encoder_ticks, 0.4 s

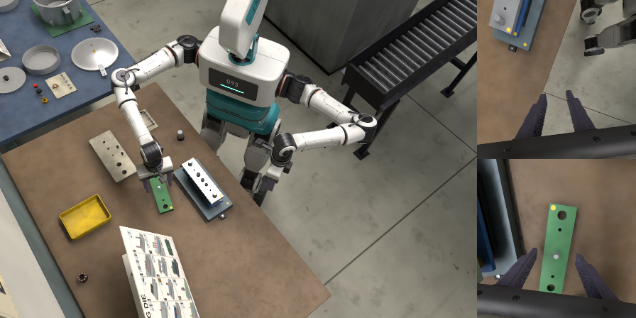R joints 96 26 -103 80 -83 81 8, 533 -140 41, 0 0 -100, 70 -71 0, 80. L joints 121 60 -105 113 -71 95 -40, 400 281 182, 0 0 -100, -100 1 0, 40. Torso joints 357. Base. Camera 1100 339 1453, -50 -14 -86, -39 92 7
3136,2349,880,2956,1099,2969,2136,80,3428,2735,852,3330,1235,3135,1598,40,357,0,0,2048

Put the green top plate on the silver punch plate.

3108,2344,869,2951,1080,2943,2138,80,3428,2735,852,3330,1234,3135,1598,40,357,0,0,2048
